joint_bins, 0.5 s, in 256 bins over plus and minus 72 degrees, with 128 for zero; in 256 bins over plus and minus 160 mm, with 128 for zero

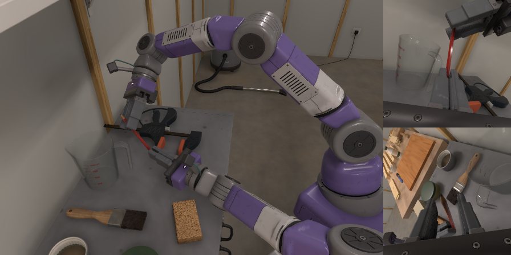R joints 40 30 -26 68 57 82 110, 447 -538 212, 66 47 -59, 9 -83 -55, 34. L joints -24 94 46 72 -33 -32 148, 411 -475 137, 34 -94 3, -93 -33 15, 5. Torso joints 248. Camera 631 32 685, -43 -63 -65, -82 57 -2

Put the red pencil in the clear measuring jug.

128 128 128 128 128 128 128 0 128 128 128 128 128 128 128 0 128
